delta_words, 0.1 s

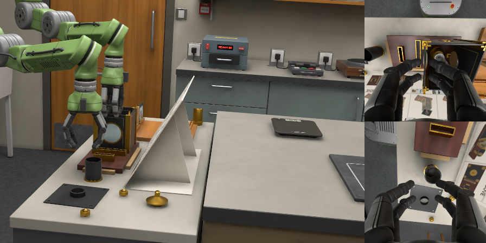R -250 427 1363, 0 100 0, 100 0 7, 42, tips 19 -29 147, 18 29 147, -18 29 147, -18 -29 147. L -205 393 1592, 0 100 -2, 11 2 99, 15, tips 18 16 146, 18 -16 146, -18 -16 146, -18 16 146. Base. Camera 543, 1 25 97, 100 -6 0

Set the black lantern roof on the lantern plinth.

R down 6 near 23 ccw 10 close 1t500500500i500500500m500500500r500500500 L up 15 away 4 tipaway 0 close 2t500500500i500501500m500501500r500499501
